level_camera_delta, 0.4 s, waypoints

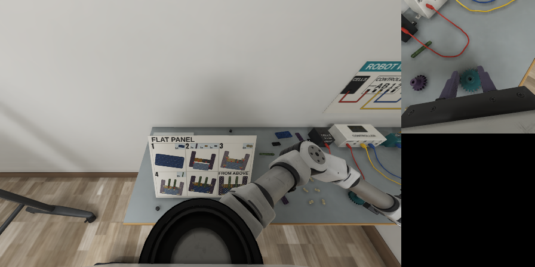R 712 640 200, 47 73 50, 73 1 -69, 42. Base. Camera 685, 0 76 65, 100 0 0

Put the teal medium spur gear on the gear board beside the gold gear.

R497517497500500500460 B500500500
